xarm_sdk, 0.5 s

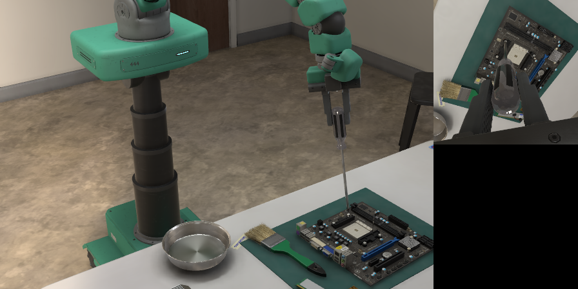R 829 99 250, 20 3 -98, 69 71 16, 27. Camera 1759 -756 846, -77 44 -46, 52 85 -4
arm.set_servo_cartesian([828.9, 98.9, 250.4, 170.7, 6.7, 134.9])
arm.set_gripper_position(209)

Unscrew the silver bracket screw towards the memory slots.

arm.set_servo_cartesian([828.3, 99.7, 250.7, 169.5, -4.1, 74.7])
arm.set_gripper_position(3)
